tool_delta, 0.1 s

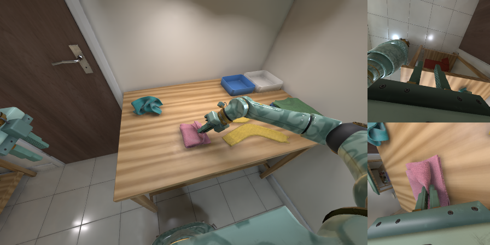R 85 475 360, -65 76 1, 75 64 17, 7. L -418 320 170, 1 100 1, -25 -1 97, 30. Base. Head -14 49. Camera 510, 0 75 66, 100 0 0

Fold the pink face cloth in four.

R500500500500500500523 L500500500 B500500500
